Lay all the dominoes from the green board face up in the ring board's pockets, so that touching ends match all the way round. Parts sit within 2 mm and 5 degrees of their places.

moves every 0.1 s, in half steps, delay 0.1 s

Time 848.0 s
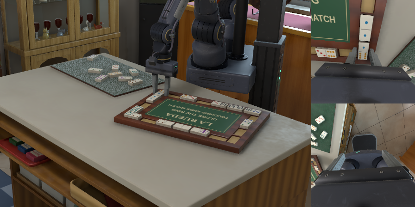C522 R514596828500600500534500594110e580536869 L508666696500600500411500546037e541542726

L489472522
L478478536
L467484553
L455490570500498500500
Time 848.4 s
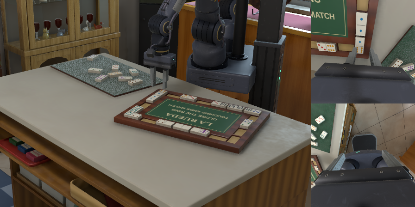C522 R514596828500600500534500594110e580536869 L506660701500600500411500546037e544540731

L444494587
L437496600500498500500
L433498602500496500500
L431498605
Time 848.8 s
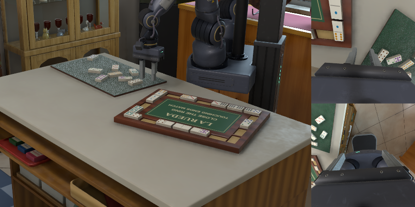C522 R514596828500600500534500594110e580536869 L494659717501600500411501545037e543540731

L430500608501496502500e450524472
L431500607e439530473
L432498605
L430498608501498502500
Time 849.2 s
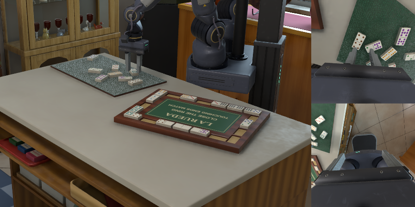C522 R514596828500600500534500594110e580536869 L479659739500600500410501543037e533545725

L430498608500496500500
L431498605
L431498605501496502500
L432498605
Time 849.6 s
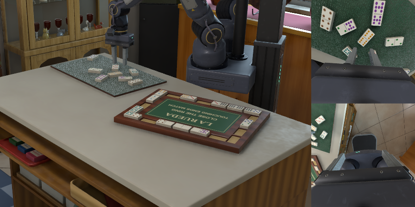C522 R514596828500600500534500594110e580536869 L463659762501600499409501542037e514553726

L431498607501498502500e417546545
L431500607501498502500e419552553
L432500605
L438500597501498502500
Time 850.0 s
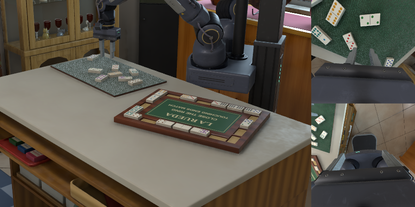C522 R514596828500600500534500594110e580536869 L448659785500600500408500539037e497562736

L442502588
L453508571500498500500
L462512558
L473516543501498502500
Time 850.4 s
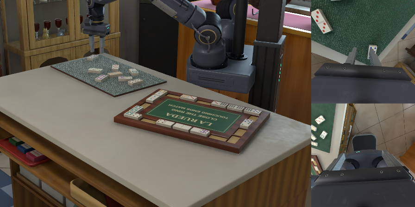C522 R514596828500600500534500594110e581536869 L436660803501600500408501538037e485572750

L482516530
L490512516
L496506506
L499502503
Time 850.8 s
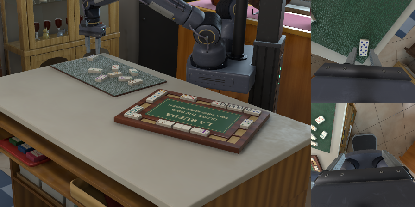C522 R514596828500600500534500594110e581536869 L431663810500600500407500537037e482577757

hold
hold
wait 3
L504498498
hold
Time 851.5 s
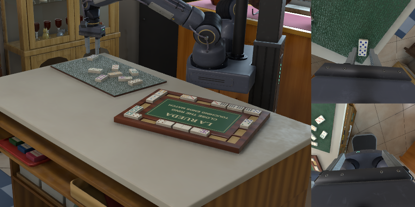C522 R514596828500600500534500594110e581536869 L431664810500600500407500537037e482577757

hold
hold
L502512499
L502522499
L502524499e490518498
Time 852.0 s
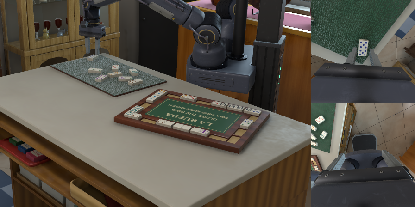C522 R514596828500600500534500594110e581536869 L431664810500600500407500537037e481577757

L502516499
L502508499
L503502501
hold
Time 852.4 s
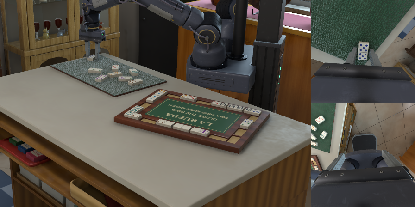C522 R514596828500600500534500594110e581536869 L431669810500600500407500537037e480580757

L503498501500500500478
L503500501
hold
hold
hold
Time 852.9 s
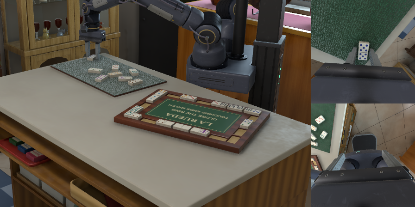C522 R514596828500600500534500594110e581536869 L431669810500600500407500537034e480580757

L502498499
hold
hold
L502476499
L502458499
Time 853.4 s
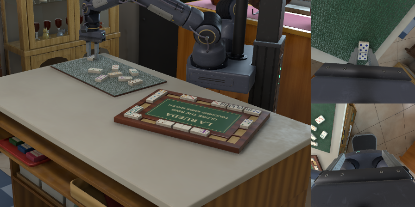C522 R514596828500600500534500594110e581536869 L431667810500600500407500537027e481579757

L508456494
L519466484
L533476467
L546482454
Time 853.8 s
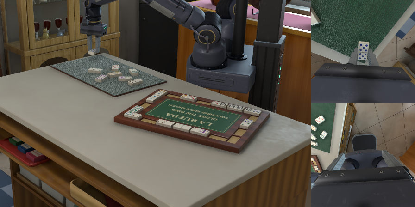C522 R514596828500600500534500594110e581536869 L433660807500600500407500537027e483575755

L560488438500502500500e538460442
L572492422e548454432
L585496411e561450430
L591498406499502498500e573448436
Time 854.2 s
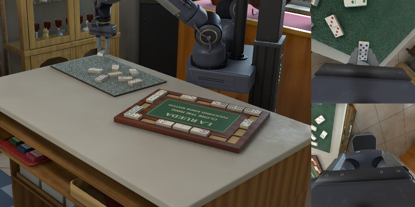C522 R514596828500600500534500594110e581536869 L446659793499600500408499538027e491566743

L593498405e580450441
L594498402499502498500
L591498406
L593498405500502500500
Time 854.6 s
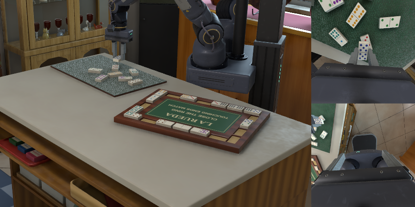C522 R514596828500600500534500594110e580536869 L466659773500600500408500539027e509554731

L593498405
L591498406499502498500
L590498404499502498500
L592498403
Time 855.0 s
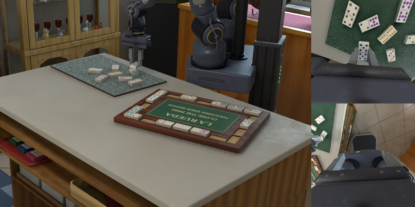C522 R514596828500600500534500594110e580536869 L485659753500600500409500541027e530545728

L591498406
L593498405499502498500
L591498406
L592498403
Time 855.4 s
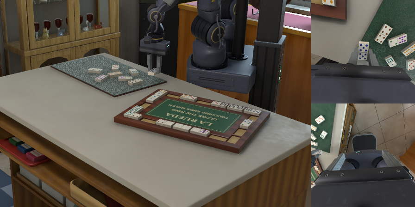C522 R514596828500600500534500594110e580536869 L504659733500600501409500541027e549538736

L592498403498502501500
L592498403
L592498403499504498500
L593500401
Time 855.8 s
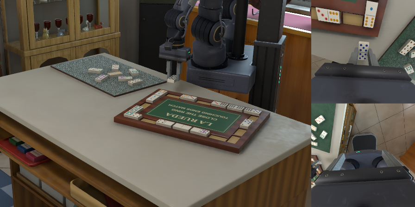C522 R514596828500600500534500594110e580536869 L523658713499600501409499542027e556536743

L592500403
L592500403499502498500
L592500403499504498500
L593500401
